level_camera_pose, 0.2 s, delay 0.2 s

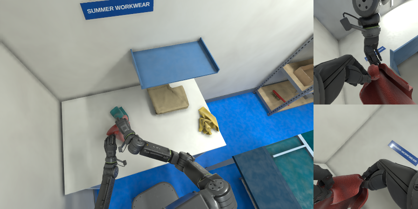R -176 910 348, -36 77 53, -44 -64 63, 3, tips 9 34 105, 18 48 107, 3 51 108, -11 40 102, -23 42 92. L -199 956 285, -3 17 99, 0 99 -17, 0, tips 10 -34 106, 15 -39 104, 3 -42 107, -10 -38 103, -24 -40 91. Base. Camera 1214, 5 88 47, 100 -6 0
R456728337464577553456436563003t500500500i500500500m500500500r500500500l500500500 L450739321497517599500599483000t500500500i500500500m500500500r500500500l500500500 B500500500

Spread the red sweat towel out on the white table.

R454727338465576555459435564000t506522491i499488495m501490496 L444735322520528594493596473000t505477491i502509496m501507496
